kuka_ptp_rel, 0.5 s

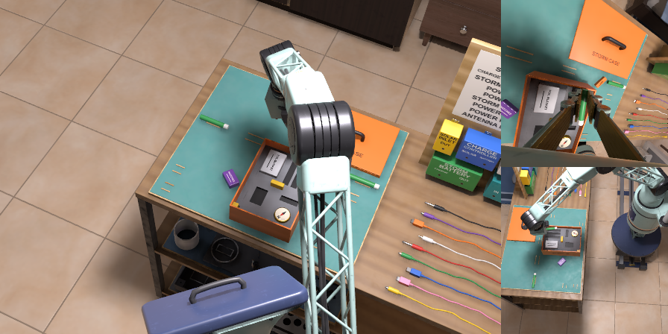R joints -18 41 85 -18 65 31, 827 155 942, -9 -32 -94, -6 -94 32, 15. Torso joints 20. Base. Camera -346 174 2612, 54 6 -84, 18 -98 4

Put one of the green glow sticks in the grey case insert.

PTP_REL {A1 -0.48, A2 -1.05, A3 4.08, A4 -3.07, A5 -2.46, A6 10.91}
GRIP(8.5)
